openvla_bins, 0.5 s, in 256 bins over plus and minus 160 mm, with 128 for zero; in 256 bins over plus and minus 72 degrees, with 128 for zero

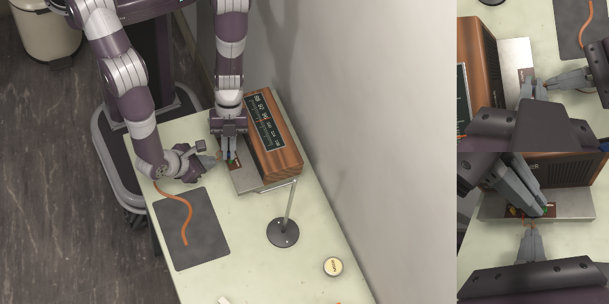R -48 28 1990, 60 0 80, 52 76 -38, 1. L 0 3 1973, 0 84 55, -100 3 -5, 9. Camera 1782, 3 -48 -88

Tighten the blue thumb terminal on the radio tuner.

128 128 128 128 128 128 0 128 128 128 128 134 139 0
